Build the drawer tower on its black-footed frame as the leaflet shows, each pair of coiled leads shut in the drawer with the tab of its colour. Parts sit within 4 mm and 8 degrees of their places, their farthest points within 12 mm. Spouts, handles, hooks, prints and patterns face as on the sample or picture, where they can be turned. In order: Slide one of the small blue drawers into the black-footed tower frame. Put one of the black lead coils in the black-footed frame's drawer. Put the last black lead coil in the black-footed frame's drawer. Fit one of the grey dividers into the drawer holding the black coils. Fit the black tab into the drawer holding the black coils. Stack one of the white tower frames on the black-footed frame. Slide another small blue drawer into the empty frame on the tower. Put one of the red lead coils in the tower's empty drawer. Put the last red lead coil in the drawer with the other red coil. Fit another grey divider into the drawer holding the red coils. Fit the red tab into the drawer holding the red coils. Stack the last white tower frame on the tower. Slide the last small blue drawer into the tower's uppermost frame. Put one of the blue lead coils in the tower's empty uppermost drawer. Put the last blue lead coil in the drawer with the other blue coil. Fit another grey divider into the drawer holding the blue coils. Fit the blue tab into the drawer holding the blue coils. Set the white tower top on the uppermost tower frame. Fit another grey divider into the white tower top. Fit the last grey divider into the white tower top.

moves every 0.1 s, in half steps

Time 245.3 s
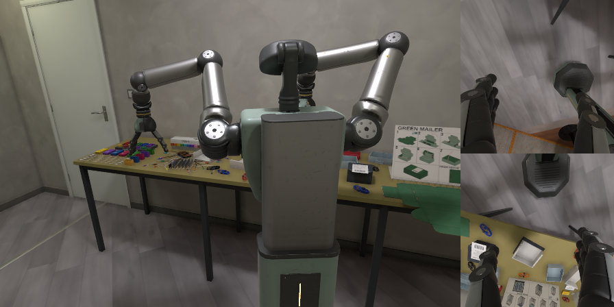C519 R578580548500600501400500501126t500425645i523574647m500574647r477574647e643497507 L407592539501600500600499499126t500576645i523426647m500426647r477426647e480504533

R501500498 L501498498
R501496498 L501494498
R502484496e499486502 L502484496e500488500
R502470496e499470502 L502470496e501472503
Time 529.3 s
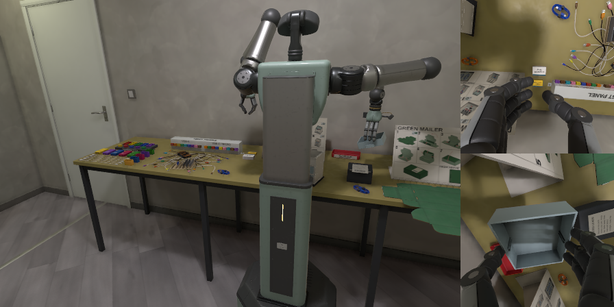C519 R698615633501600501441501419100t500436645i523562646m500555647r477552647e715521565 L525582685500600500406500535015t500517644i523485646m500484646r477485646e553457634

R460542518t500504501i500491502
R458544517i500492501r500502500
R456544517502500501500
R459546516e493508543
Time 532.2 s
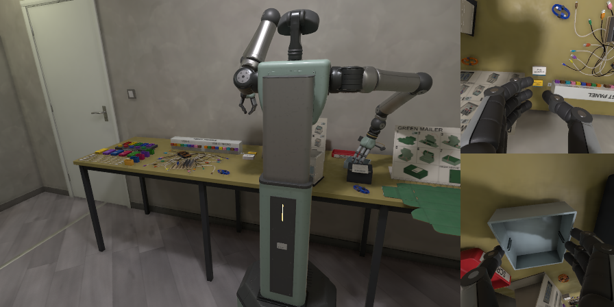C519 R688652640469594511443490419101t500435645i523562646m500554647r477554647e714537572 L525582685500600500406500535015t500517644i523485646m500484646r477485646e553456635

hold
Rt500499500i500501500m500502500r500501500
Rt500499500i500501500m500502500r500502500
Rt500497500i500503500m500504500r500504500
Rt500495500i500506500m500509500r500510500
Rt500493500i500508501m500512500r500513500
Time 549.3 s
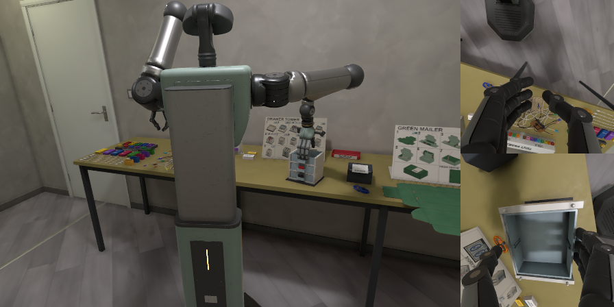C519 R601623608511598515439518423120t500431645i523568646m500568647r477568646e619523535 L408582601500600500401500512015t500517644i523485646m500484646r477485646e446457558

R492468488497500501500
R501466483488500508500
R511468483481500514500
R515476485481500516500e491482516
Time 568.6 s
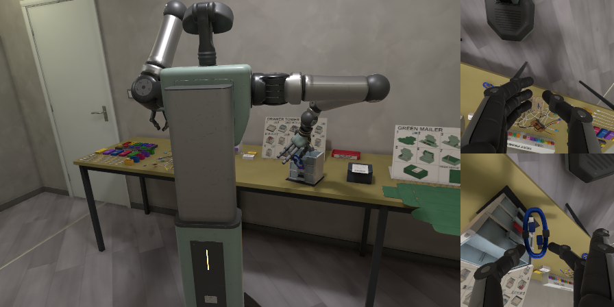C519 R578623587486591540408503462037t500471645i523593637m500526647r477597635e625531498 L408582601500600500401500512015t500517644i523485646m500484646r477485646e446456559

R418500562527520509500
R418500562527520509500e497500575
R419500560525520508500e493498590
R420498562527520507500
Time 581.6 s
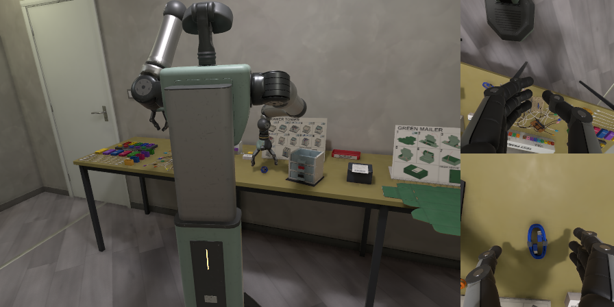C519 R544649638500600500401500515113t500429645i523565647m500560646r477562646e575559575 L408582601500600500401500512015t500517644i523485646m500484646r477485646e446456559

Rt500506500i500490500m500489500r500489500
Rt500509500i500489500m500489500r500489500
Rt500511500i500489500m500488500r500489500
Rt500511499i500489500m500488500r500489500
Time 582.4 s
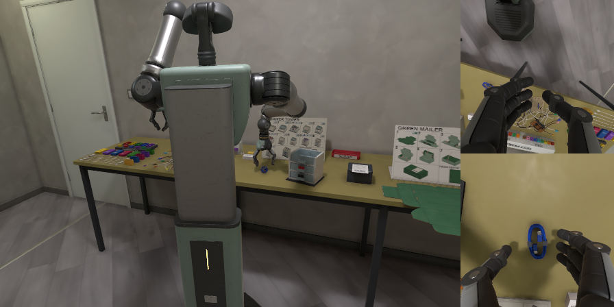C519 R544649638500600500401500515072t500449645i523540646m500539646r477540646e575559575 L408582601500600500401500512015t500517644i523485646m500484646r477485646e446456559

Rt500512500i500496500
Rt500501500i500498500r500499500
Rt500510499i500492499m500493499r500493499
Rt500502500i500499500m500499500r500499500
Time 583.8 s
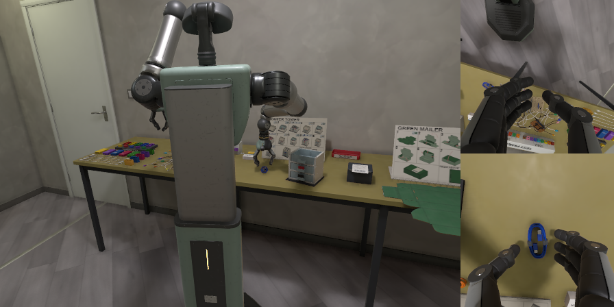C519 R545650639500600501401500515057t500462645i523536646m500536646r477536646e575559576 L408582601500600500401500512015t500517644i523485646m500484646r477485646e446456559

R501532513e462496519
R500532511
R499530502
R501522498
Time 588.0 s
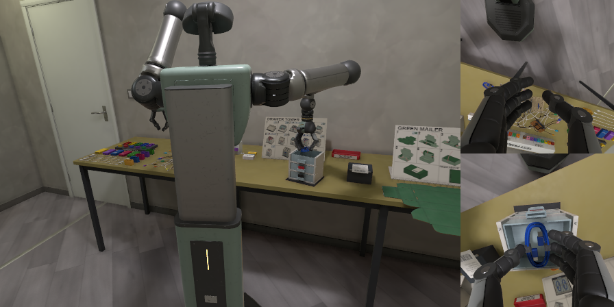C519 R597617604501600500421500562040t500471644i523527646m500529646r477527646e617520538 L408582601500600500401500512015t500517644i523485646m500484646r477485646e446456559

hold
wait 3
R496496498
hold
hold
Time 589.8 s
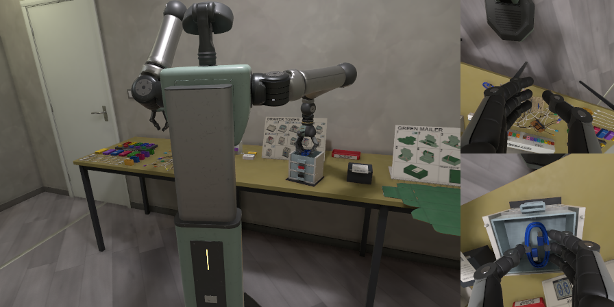C519 R599625608500600500422500562040t500471645i523527646m500529646r477527646e615522543 L408582601500600500401500512015t500517644i523485646m500484646r477485646e446456559

R500534500
R499526497t500515496m500489498r500492498
R497516497
R496508498
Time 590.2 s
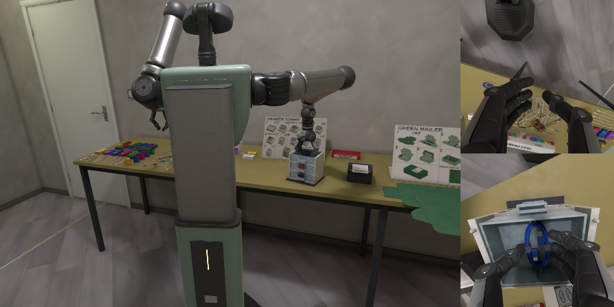C519 R599630608501600500422500562040t500471645i523527646m500529647r477527646e614525544 L408582601500600500401500512015t500517644i523485646m500484646r477485646e446456559

hold
hold
R499496497
hold
hold
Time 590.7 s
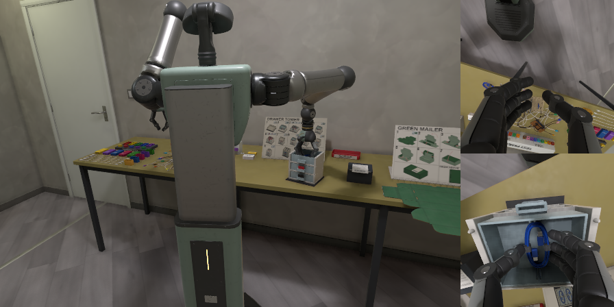C519 R599630608501600500422500562040t500471645i523527646m500529647r477527646e614525544 L408582601500600500401500512015t500517644i523485646m500484646r477485646e446456559

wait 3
Rt500508498i500497499m500495499r500496499
Rt500499500i500499500m500499500r500499500
Ri500501500m500501500r500501500
hold
Rt500500499i500502500m500501500r500501500
Rt500499500m500501500r500502500
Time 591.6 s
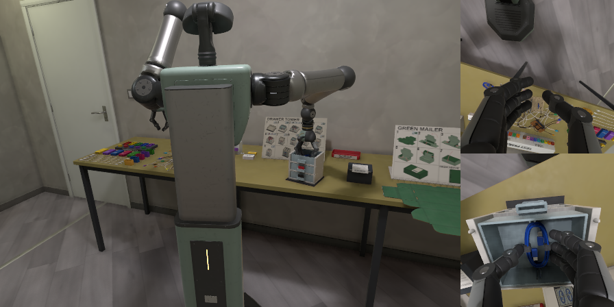C519 R599630608501600500422500562044t500469644i523528647m500531647r477529647e614525544 L408582601500600500401500512015t500517644i523485646m500484646r477485646e446456559

Rt500497500i500503500m500504500r500504500
Rt500497500i500503500m500503500r500503500
Rt500498500i500503500m500502500r500503500
Rm500499500
R499494497505500504500m500499500
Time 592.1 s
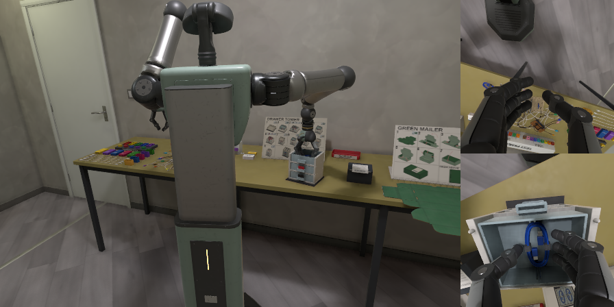C519 R599630608501600500422500562049t500466645i523532647m500533647r477532647e614525544 L408582601500600500401500512015t500517644i523485646m500484646r477485646e446456559

R500492496512498513500i500501500
R500490494517498522500
R500490494519500527500
R502490496517500522500
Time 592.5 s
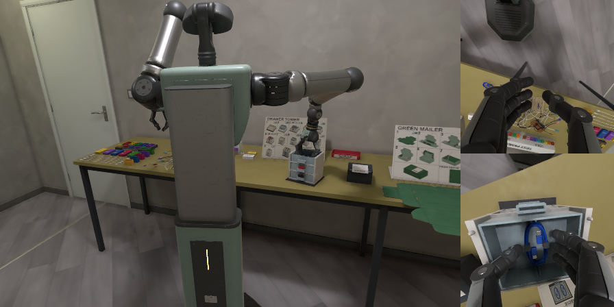C519 R599629608486598511423482561049t500466645i523532647m500533647r477533647e620527533 L408582601500600500401500512015t500517644i523485646m500484646r477485646e446456559

hold
R496496500503500503500
hold
hold
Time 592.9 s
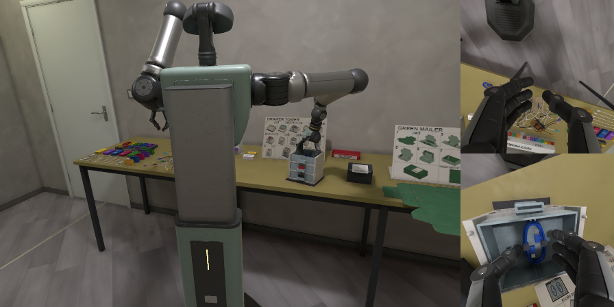C519 R599628608481597515424476560049t500466645i523532647m500533647r477533647e621527529 L408582601500600500401500512015t500517644i523485646m500484646r477485646e446456559

R499496497506500507500t500503500i500497500m500496500r500497500
R499494497512500513500t500506500i500493500m500493500r500493500
R496496498509500510500t500510500i500490500m500490500r500490500
R490498503t500501500i500499500m500499500r500499500
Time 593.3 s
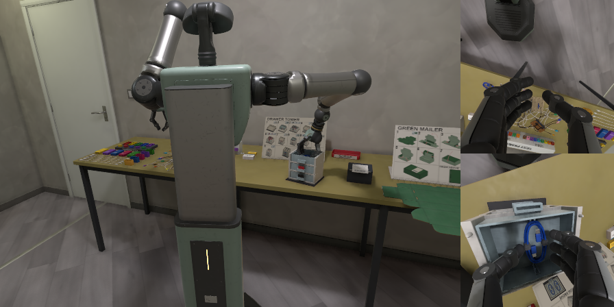C519 R599628608475595520425468558038t500471645i523527647m500527647r477527647e622529525 L408582601500600500401500512015t500517644i523485646m500484646r477485646e446456559

R486500507t500502500i500499500m500499500r500499500
R489502506t500501500i500498500m500498500r500498500
R492500503t500504500i500495500m500495500r500495500
R496500500t500504500i500495500m500495500r500495500
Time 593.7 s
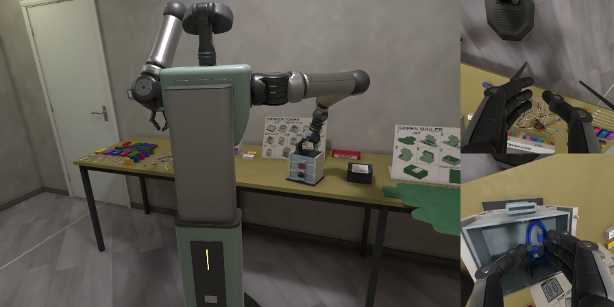C519 R597628610475595520425468558033t500473645i523524647m500524647r477524647e622529527 L408582601500600500401500512015t500517644i523485646m500484646r477485646e446456559

R497498497t500504500
Rt500502500i500499500r500499500
Ri500499500r500499500
Rm500499500
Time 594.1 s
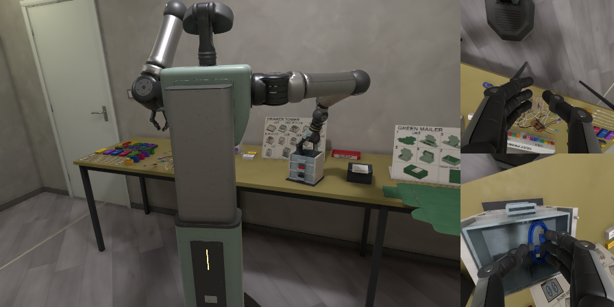C519 R597628610475595520425468558027t500476645i523521647m500521647r477521647e622529527 L408582601500600500401500512015t500517644i523485646m500484646r477485646e446456559

Rt500501500i500499500r500499500
Rt500500501
Rt500501500i500499500m500499500r500499500
Ri500501500m500501500
R496498500t500501500i500501500
R492498503m500501500e497496512
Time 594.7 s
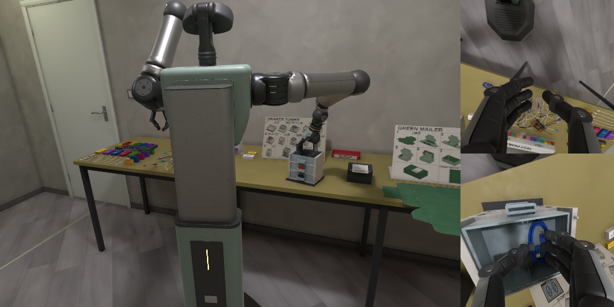C519 R597629610475595520425468558026t500477645i523521647m500521647r477520647e621529527 L408582601500600500401500512015t500517644i523485646m500484646r477485646e446456559

R491498505r500501500e498494514
hold
R496498500
R496496498i500499500
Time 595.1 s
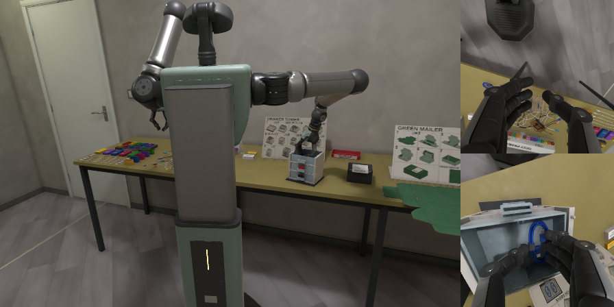C519 R596629611475595520425468558026t500478645i523521647m500521647r477521647e621528528 L408582601500600500401500512015t500517644i523485646m500484646r477485646e446456559

R500490496498500495500
R505480493493500491500
R502470496487500484500
R496464498483500478500
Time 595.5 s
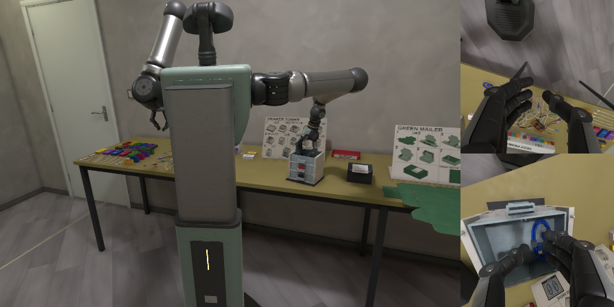C519 R597625610481597516424476560026t500478645i523520647m500521647r477521647e620526531 L408582601500600500401500512015t500517644i523485646m500484646r477485646e446456559

R485462500482500475500
R478464502482500475500
R474472500484500481500
R477480499488500487500
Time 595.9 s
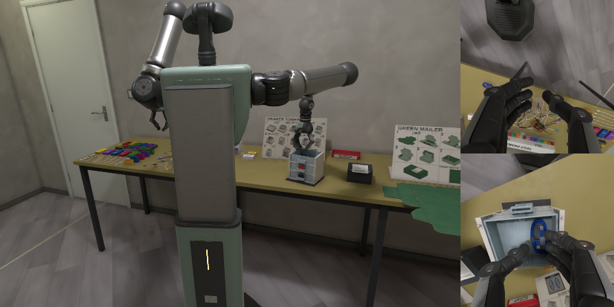C519 R593618610498600503421496562026t500478645i523520647m500521647r477521647e615521542 L408582601500600500401500512015t500517644i523485646m500484646r477485646e446456559

R486488498
R494494500499500497500
hold
R499498497
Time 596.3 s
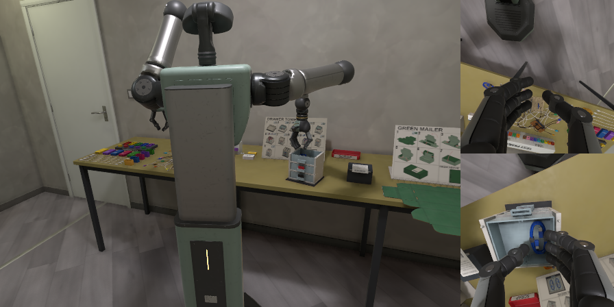C519 R592617610501600501421501562026t500478645i523520647m500521647r477521647e613520545 L408582601500600500401500512015t500517644i523485646m500484646r477485646e446456559

hold
hold
hold
hold
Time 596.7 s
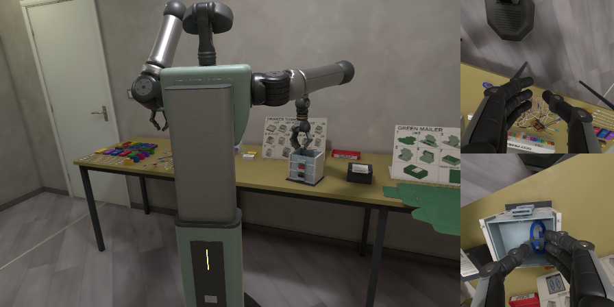C519 R592617610501600500421501562026t500478645i523520647m500521647r477521647e614520545 L408582601500600500401500512015t500517644i523485646m500484646r477485646e446456559

R480496502500494500500t500498500i500502500m500502500r500502500
R460496507500486500500t500495500i500506500m500505500r500505500e482492527
R434496514500474500500t500491500i500509500m500508500r500508500e473486541
R414494519500468500500t500489500i500511500m500510500r500510500
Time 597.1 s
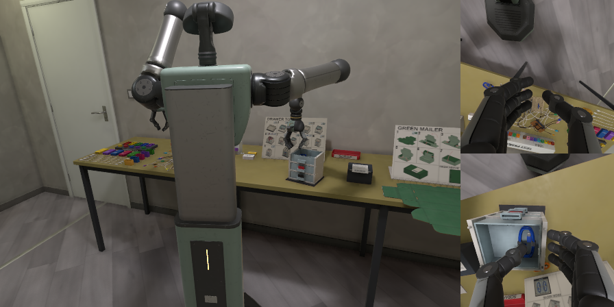C519 R582617613501600500413501550037t500472645i523527647m500527647r477527647e611518549 L408582601500600500401499512015t500517644i523485646m500484646r477485646e446456559

R405494521500464500500t500488500i500511500m500511500r500511500
R403496521500464500500i500508500
R400500522501462503500r500505500
R398506521501462503500e443498559
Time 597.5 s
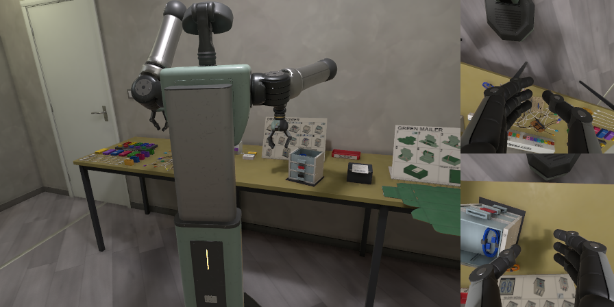C519 R561617618500600501403500524055t500463645i523536647m500535647r477536647e602517561 L408582601500600500401500512015t500517644i523485646m500484646r477485646e446456559

R403512521500462500500e436500560
R407516522500462500500m500501500e436504556
R405522521500462500500e432510554
R407524520500464500500e429514551
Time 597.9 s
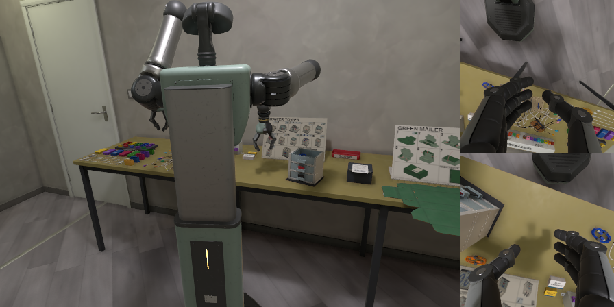C519 R540621623501600500400501496056t500462645i523536647m500536647r477536647e588518573 L408582601500600500401500512015t500517644i523485646m500484646r477485646e446456559

R405528520499462502500e424518549
R407532520501462503500e419518545
R410536519502462501500e419522540
R413536518502464501500
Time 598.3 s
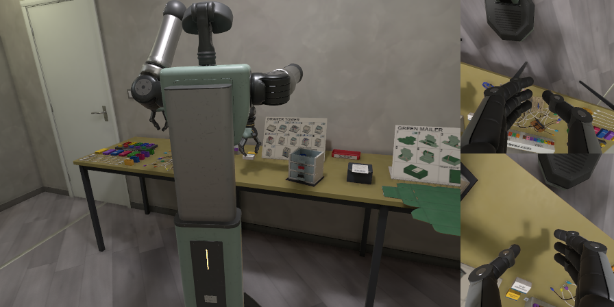C519 R520629628500600500405500468056t500462645i523536647m500536647r477536647e571522583 L407582601500600500401500512015t500517644i523485646m500484646r477485646e446456559

R411540517500464500500
R414544519500462500500
R414548519502462501500
R417548518502462501500
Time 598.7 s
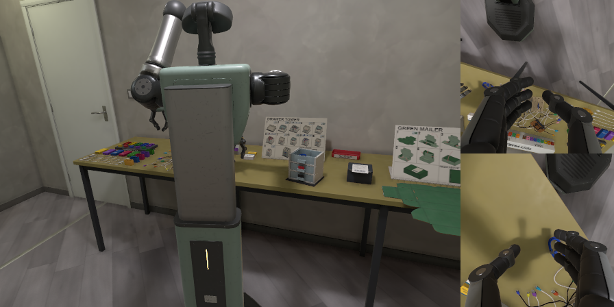C519 R502639633500600500418500443056t500462645i523536647m500536647r477536647e551529589 L407582601500600500401500512015t500517644i523485646m500484646r477485646e446456559

R420548517502464501500
R426544517502466501500
R441534512502472501500
R458522507500480500500
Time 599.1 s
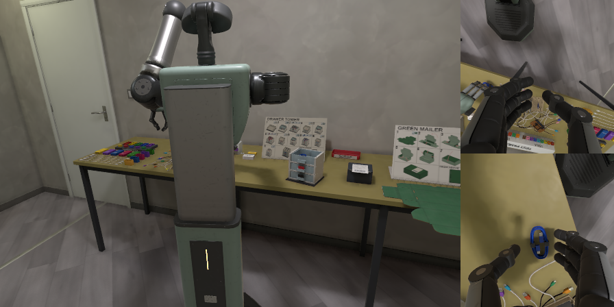C519 R487648637500600500434500425056t500462645i523536647m500536647r477536647e532537589 L407582601500600500401500512015t500517644i523485646m500484646r477485646e446456559

R481510503
Re493514495
R503498497502500501500
hold
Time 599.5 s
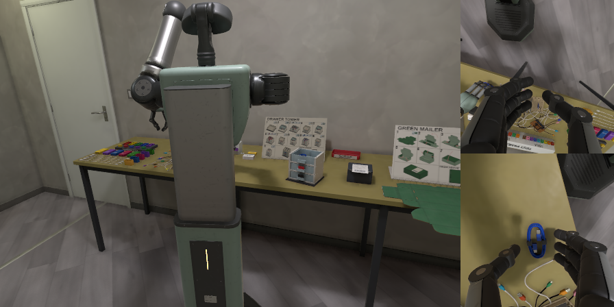C519 R485649637500600500435500424056t500462645i523536647m500536647r477536647e528540589 L407582601500600500401500512015t500517644i523485646m500484646r477485646e446456559

hold
hold
hold
hold
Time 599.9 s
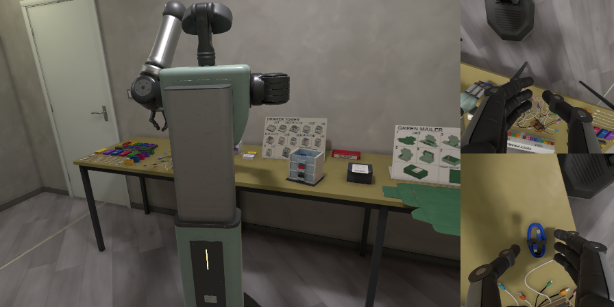C519 R485649637500600500435500424056t500462645i523536647m500536647r477536647e529539589 L407582601500600500401500512015t500517644i523485646m500484646r477485646e446456559

R505500498
hold
hold
hold
R497510503
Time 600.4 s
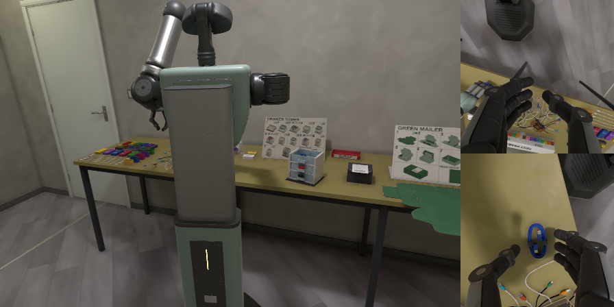C519 R486649637500600500435500424056t500462645i523536647m500536647r477536647e529540589 L407582601500600500401500512015t500517644i523485646m500484646r477485646e446456559

R492524510500498500500
R491534507e463546485
R494536504
R497532501
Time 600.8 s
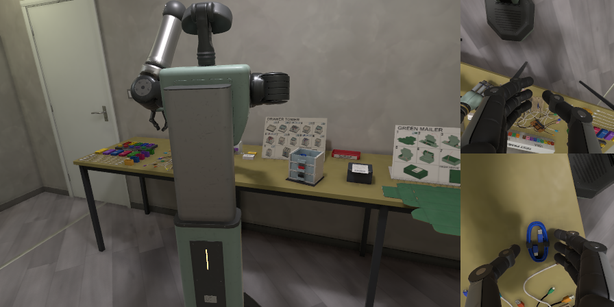C519 R484656639500600500436500423056t500462645i523536647m500536647r477536647e522547586 L407582601500600500401500512015t500517644i523485646m500484646r477485646e446456559

R498522499
R503510497
R503502497
hold
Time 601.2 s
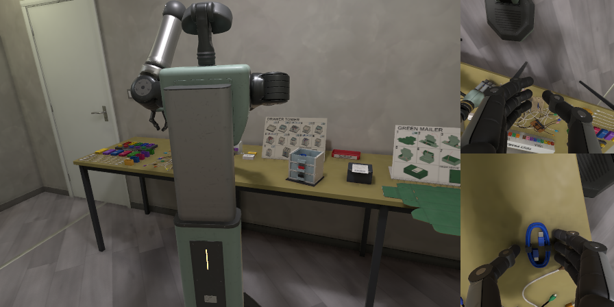C519 R483659640500600500436500423056t500462645i523536647m500536647r477536647e520550585 L407582601500600500401500512015t500517644i523485646m500484646r477485646e446456559

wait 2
Rt500504500i500497500m500496500r500496500
Rt500507500i500493500m500493500r500493500
Rt500510500i500490500m500490500r500490500
Rt500504500i500498500m500498500r500498500
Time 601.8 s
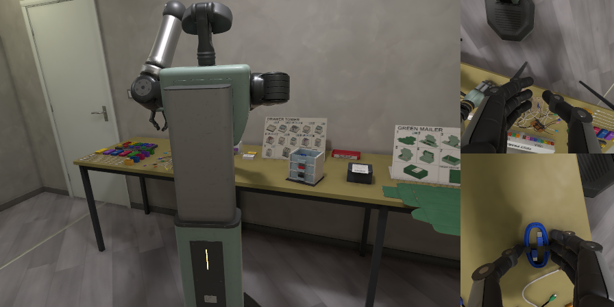C519 R483659640500600500436500423044t500468645i523529647m500530647r477529647e520550585 L407582601500600500401500512015t500517644i523485646m500484646r477485646e446456559

Rt500513497i500494499m500493499r500493499
Rt500522493i500490497m500488497r500490497
R504488495t500525491i500487497m500485496r500487497
R504472495t500521493i500489498
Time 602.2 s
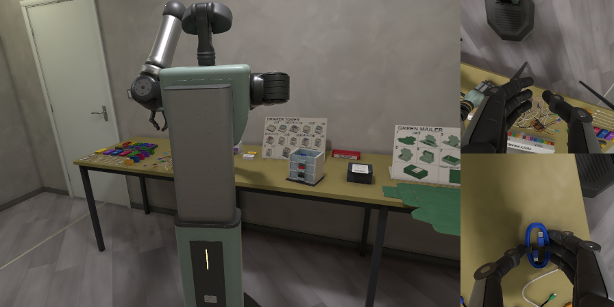C519 R484658640500600500436500423040t500472644i523527646m500530647r477528646e520549585 L407582601500600500401500512015t500517644i523485646m500484646r477485646e446456559

R516460493500504500500m500484496r500487497
R533454488499510502500t500519494m500485497r500488498
R555454482500520500500i500490498r500489498
R575458475500528500500t500518495i500491498m500486497
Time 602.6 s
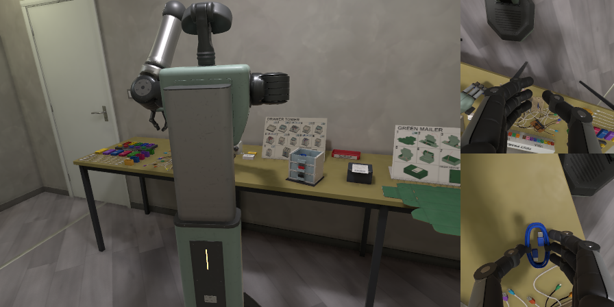C519 R492649637500600500428500430040t500472644i523527646m500529647r477527647e534542589 L407582601500600500401500512015t500517644i523485646m500484646r477485646e446456559

R588464469500534500500t500517495m500487497r500490497
R593464469500536500500t500516495i500492498
R591464468500534500500m500488497r500491498
R593460469500534500500t500515496i500493498
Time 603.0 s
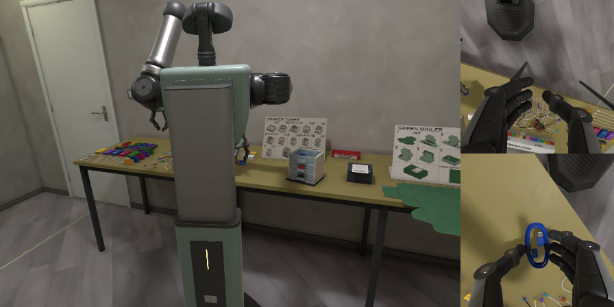C519 R512641631500600501413501451040t500471644i523527646m500529647r477527646e558537587 L407582601500600500401500512015t500517644i523485646m500484646r477485646e446456559

R590460470498532499500e589476474
R588458471498534499500e582470469
R585456472500534500500r500492498e578472467
R588452471500536500500
